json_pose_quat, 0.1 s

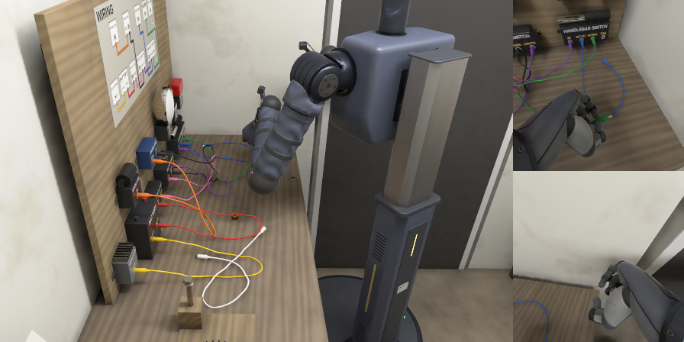R 525 -59 215, 22 49 -84, 75 -64 -18, 11, tips 17 28 107, 17 66 108, 6 43 74, -10 41 66, -21 39 59. L 485 140 76, 29 -55 -79, -46 -80 38, 0, tips 18 -38 106, 18 -60 107, 7 -45 63, -10 -43 56, -22 -42 51. Base. Camera -734 886 781, 74 -45 -51, -51 -86 1
{"right": {"position": [0.525, -0.059, 0.215], "rotation": [0.190, -0.882, -0.378, -0.207], "gripper": 0.011, "thumb": [0.017, 0.028, 0.107], "index": [0.017, 0.066, 0.108], "middle": [0.006, 0.043, 0.074], "ring": [-0.010, 0.041, 0.066], "little": [-0.021, 0.039, 0.059]}, "left": {"position": [0.485, 0.140, 0.076], "rotation": [0.251, 0.925, -0.192, 0.209], "gripper": 0.000, "thumb": [0.018, -0.038, 0.106], "index": [0.018, -0.060, 0.107], "middle": [0.007, -0.045, 0.063], "ring": [-0.010, -0.043, 0.056], "little": [-0.022, -0.042, 0.051]}, "base": [0.000, 0.000, 0.000]}

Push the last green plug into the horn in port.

{"right": {"index": [0.018, 0.065, 0.108], "middle": [0.006, 0.044, 0.074], "ring": [-0.010, 0.040, 0.066]}, "left": {"position": [0.492, 0.148, 0.088], "rotation": [0.290, 0.926, -0.123, 0.208], "thumb": [0.019, -0.048, 0.100], "index": [0.020, -0.051, 0.102], "ring": [-0.010, -0.042, 0.056], "little": [-0.022, -0.041, 0.051]}}
